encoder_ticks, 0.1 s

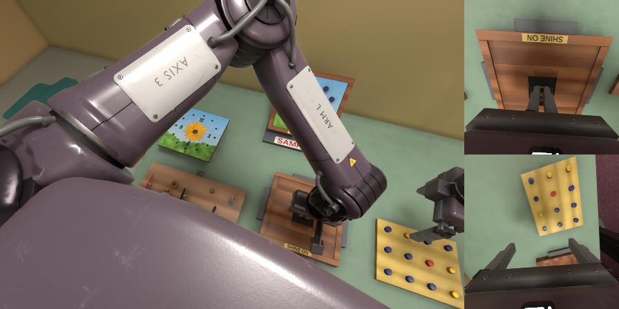R joints 109 55 -121 109 -72 6 52, 450 -271 142, 0 0 -100, -100 0 0, 110. L joints 101 -11 -127 100 -55 -4 -152, 361 -57 41, 15 3 -99, -15 99 0, 8. Torso joints 760. Base. Head 29 60. Camera 114 30 655, 44 25 -86, 49 -87 0
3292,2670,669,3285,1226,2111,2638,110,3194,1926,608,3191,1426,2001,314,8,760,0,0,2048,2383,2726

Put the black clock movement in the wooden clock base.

3292,2670,669,3284,1226,2111,2638,110,3193,1925,607,3187,1427,2003,311,25,760,0,0,2048,2383,2726
